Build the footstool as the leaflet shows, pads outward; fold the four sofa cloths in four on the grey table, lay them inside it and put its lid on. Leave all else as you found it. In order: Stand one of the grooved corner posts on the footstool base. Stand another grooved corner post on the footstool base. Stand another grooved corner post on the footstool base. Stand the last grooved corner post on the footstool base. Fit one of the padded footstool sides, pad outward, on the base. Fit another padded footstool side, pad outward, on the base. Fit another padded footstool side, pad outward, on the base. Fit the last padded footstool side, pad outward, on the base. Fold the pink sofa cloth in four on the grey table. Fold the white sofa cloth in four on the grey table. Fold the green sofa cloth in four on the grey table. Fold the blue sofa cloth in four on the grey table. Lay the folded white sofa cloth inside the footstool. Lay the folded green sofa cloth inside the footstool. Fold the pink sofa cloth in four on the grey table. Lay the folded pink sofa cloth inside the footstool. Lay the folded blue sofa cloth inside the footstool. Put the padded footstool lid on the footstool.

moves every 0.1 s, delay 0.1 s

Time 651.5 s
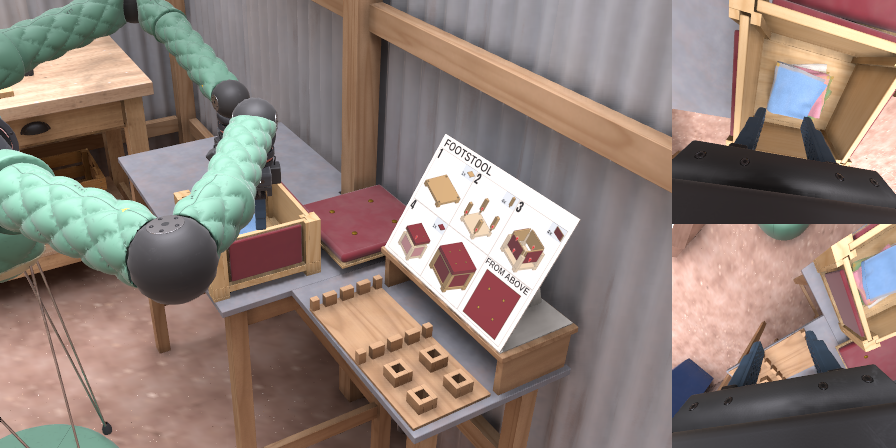C532 R458696578499600499484501599059e442633453 L436718659501600500546499411050e358632754

R492498512 L492499512 B499486500
R492498511 L492499511 B500487500
R493499512 L492499511 B500487500
R493499512 L493499512 B500487500
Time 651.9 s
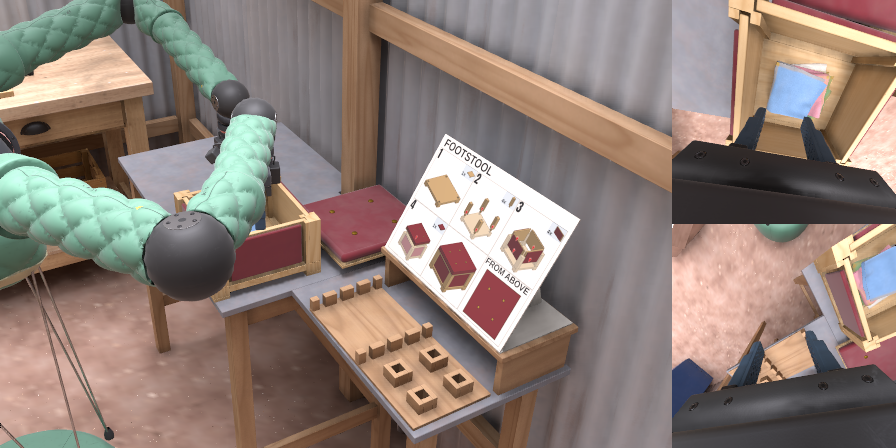C532 R458695578499600499484500599059e448631453 L436718659500600500546499411050e356633752

R493499511 L493499511 B500488500
R493498510 L493498510 B500488500
R493498509 L493498510 B500489500
R493498509 L494499509 B500489500
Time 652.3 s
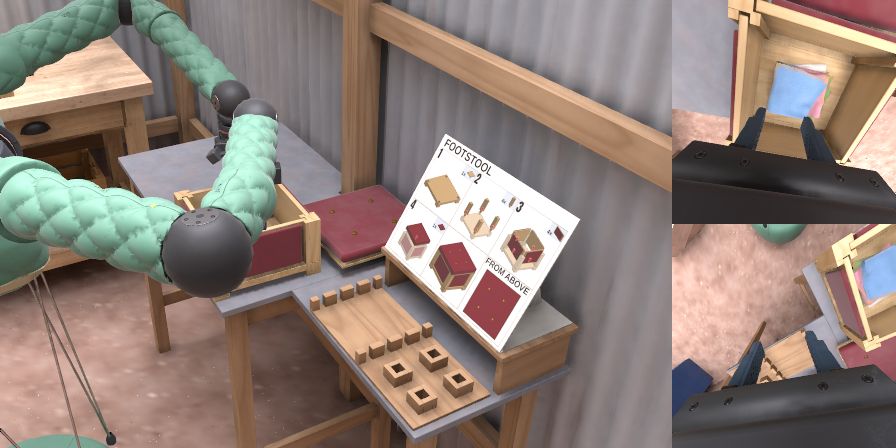C532 R459696577499600499484501599059e453630452 L437718659500600500546499411050e354633751

R493498509 L494499509 B500490500
R494498509 L494499509 B500490501
R494499509 L494499508 B500491500
R494499508 L494499507e498500501 B500491500
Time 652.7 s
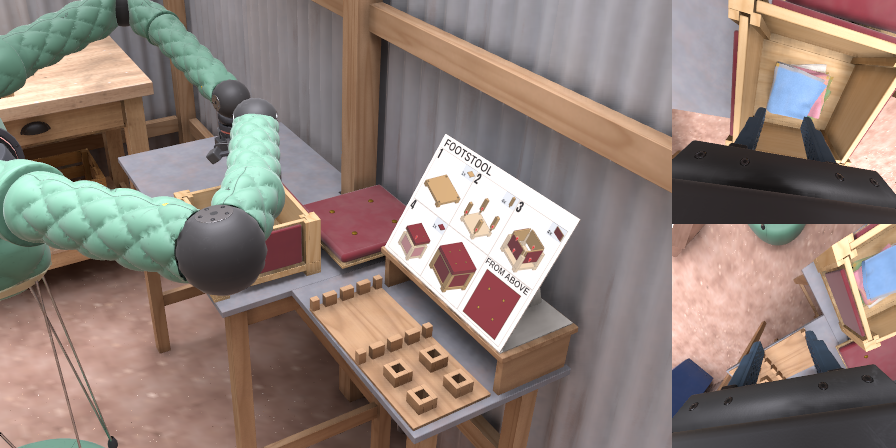C532 R459696578499600499484501599059e458629452 L437718659500600500546499411050e353633749

R494498507 L495498507 B500491500
R495498506 L495498507 B499492500
R495499506 L495499506 B499493500
R494498507 L495498506 B500493500
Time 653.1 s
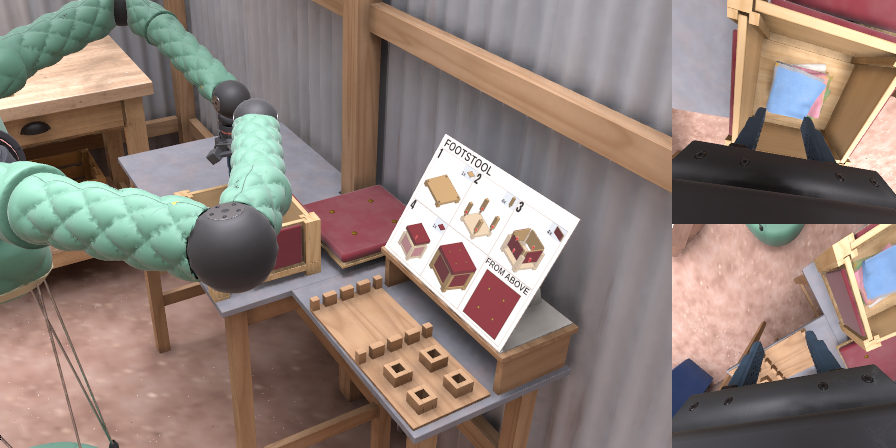C532 R459696577499600499484500599059e461628452 L436718658500600500546500411050e351632747

R495498506 L496498506 B500494500
R497499505 L496499506 B500495500
R497499504e504496508 L496499505 B500495500
R496498504 L496499504 B500495500
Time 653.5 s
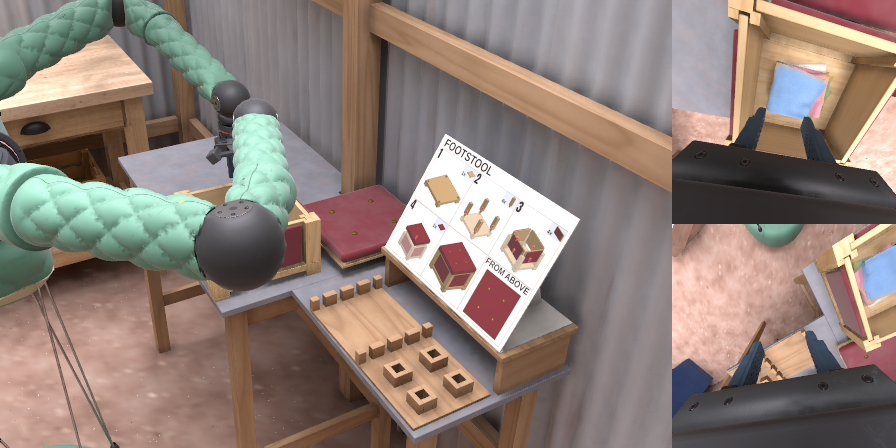C532 R459696577499600499484501599059e464627452 L437718659500600500546499411050e350633747

R496498503 L497499502 B500496500
R496498503 L497498502 B500497500
R497498503 L497498503 B500497500
R497498503
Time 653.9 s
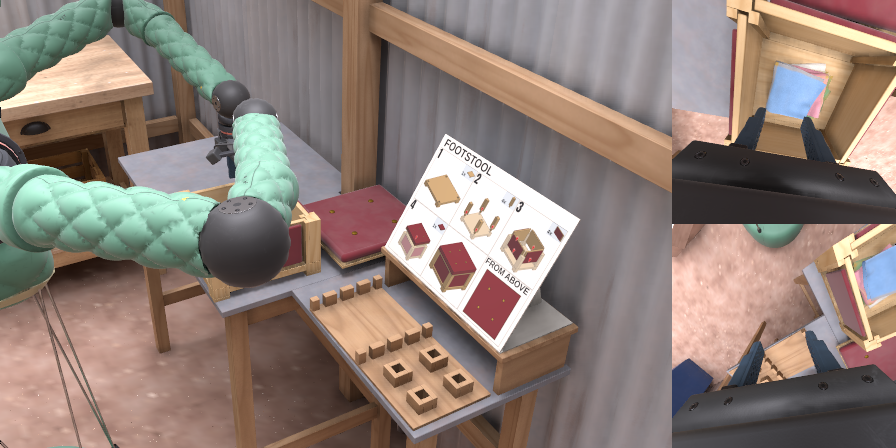C532 R459695577499600499484500599059e465626452 L437718658500600500546500411050e350633746

R498499502 L498499502 B500499500
hold
hold
hold
